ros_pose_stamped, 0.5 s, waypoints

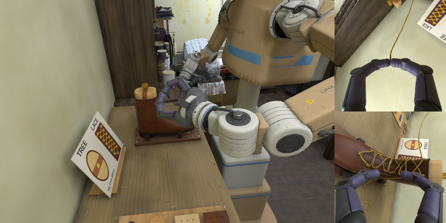R 380 -35 182, 52 67 -53, 57 20 80, 39, tips 0 -29 131, 0 27 131. L 437 366 425, 53 -85 -2, 55 36 -76, 0, tips 0 8 130, 0 -7 131. Base. Camera 447 828 642, -4 -86 -51, -100 8 -5
right_pose: {position: {x: 0.3801, y: -0.0349, z: 0.1820}, orientation: {x: 0.416, y: 0.771, z: 0.477, w: 0.078}}
right_gripper: {position: 0.0393}
right_thumb: {thumb_x: 0.0000, thumb_y: -0.0286, thumb_z: 0.1310}
right_index: {index_x: 0.0000, index_y: 0.0273, index_z: 0.1306}
left_pose: {position: {x: 0.4367, y: 0.3661, z: 0.4254}, orientation: {x: 0.055, y: 0.710, z: -0.564, w: 0.417}}
left_gripper: {position: 0.0000}
left_thumb: {thumb_x: 0.0000, thumb_y: 0.0077, thumb_z: 0.1303}
left_index: {index_x: 0.0000, index_y: -0.0065, index_z: 0.1310}
base: {forward: 0.0000, left: 0.0000, turn_left: 0.000}

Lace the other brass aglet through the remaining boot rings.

right_pose: {position: {x: 0.3419, y: -0.1146, z: 0.2222}, orientation: {x: 0.454, y: 0.715, z: 0.528, w: -0.067}}
right_gripper: {position: 0.0404}
right_thumb: {thumb_x: 0.0000, thumb_y: -0.0288, thumb_z: 0.1309}
right_index: {index_x: 0.0000, index_y: 0.0283, index_z: 0.1305}
left_pose: {position: {x: 0.4567, y: 0.3242, z: 0.3512}, orientation: {x: -0.235, y: 0.707, z: -0.596, w: 0.300}}
left_thumb: {thumb_x: 0.0000, thumb_y: -0.0003, thumb_z: 0.1249}
left_index: {index_x: 0.0000, index_y: 0.0065, index_z: 0.1214}
